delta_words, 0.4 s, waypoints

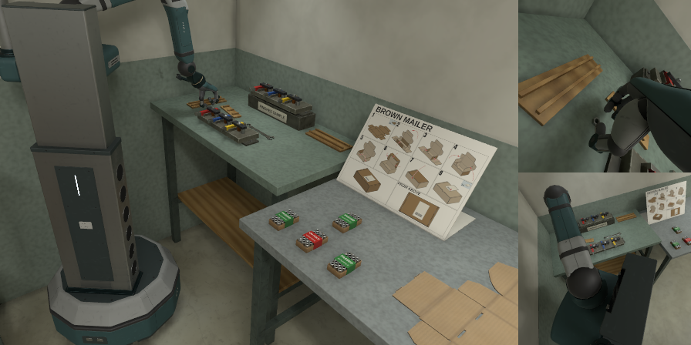R -201 667 1765, 4 100 0, 75 -3 66, 13, tips 18 27 106, 18 67 108, 6 43 75. Base. Camera 1536, 2 50 87, 100 -4 0

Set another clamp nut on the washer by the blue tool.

R right 2 down 23 near 1 close 1t500501500i500500500m500500500 B500500500
